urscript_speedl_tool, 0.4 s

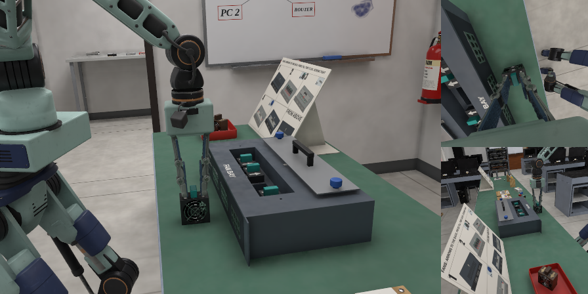R -72 337 759, 0 100 0, -99 0 -13, 27. Camera 332, -1 32 95, 100 4 0

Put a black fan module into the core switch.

speedl(in_tool([-0.001, 0.000, 0.000, 0.00, 0.01, 0.00]), a=5)
rq_move(254)
